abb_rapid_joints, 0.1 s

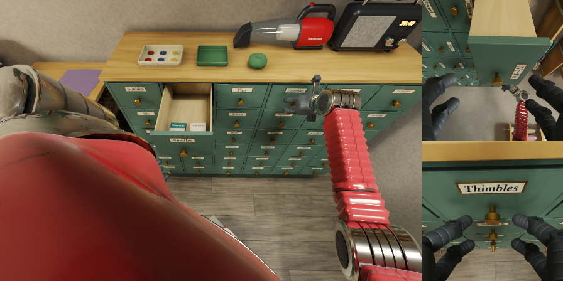R joints 46 -15 -37 59 20 -58 84, 654 183 57, 50 49 -72, 71 -71 1, 51, tips 18 -34 146, 18 33 146, -18 33 146, -18 -33 146. L joints -65 -15 32 116 -31 55 -135, 127 349 33, 100 -2 0, 0 0 100, 92, tips 18 54 147, 18 -54 147, -18 -53 147, -18 53 147. Torso joints 504. Camera 70 51 552, 39 40 -82, 72 -70 0
T_ROB_R: MoveAbsJ [46.2,-14.7,-36.8,58.8,20.2,-58.4,84.2], vmax, fine, tool0;
T_ROB_R: g_MoveTo 50.6;
T_ROB_R: Set_thumb [18.4,-33.5,146.2];
T_ROB_R: Set_index [18.4,33.1,146.3];
T_ROB_R: Set_middle [-18.4,33.1,146.3];
T_ROB_R: Set_ring [-18.4,-33.0,146.3];
T_ROB_L: MoveAbsJ [-64.6,-14.6,31.5,115.9,-31.0,54.9,-135.4], vmax, fine, tool0;
T_ROB_L: g_MoveTo 91.7;
T_ROB_L: Set_thumb [18.3,53.9,146.9];
T_ROB_L: Set_index [18.4,-53.8,146.9];
T_ROB_L: Set_middle [-18.4,-53.5,147.0];
T_ROB_L: Set_ring [-18.4,53.5,147.0];
Set_torso [503.8];

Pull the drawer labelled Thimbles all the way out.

T_ROB_R: MoveAbsJ [48.6,-15.3,-39.2,52.6,22.5,-54.0,84.7], vmax, fine, tool0;
T_ROB_R: g_MoveTo 45.0;
T_ROB_R: Set_thumb [18.4,-30.4,146.7];
T_ROB_R: Set_index [18.4,30.3,146.7];
T_ROB_R: Set_middle [-18.4,30.3,146.7];
T_ROB_R: Set_ring [-18.4,-30.2,146.7];
T_ROB_L: MoveAbsJ [-64.5,-14.6,31.5,115.7,-31.0,54.9,-135.5], vmax, fine, tool0;
T_ROB_L: g_MoveTo 92.3;
T_ROB_L: Set_thumb [18.3,54.1,146.9];
T_ROB_L: Set_index [18.4,-54.2,146.9];
T_ROB_L: Set_middle [-18.4,-53.8,146.9];
T_ROB_L: Set_ring [-18.4,53.8,146.9];
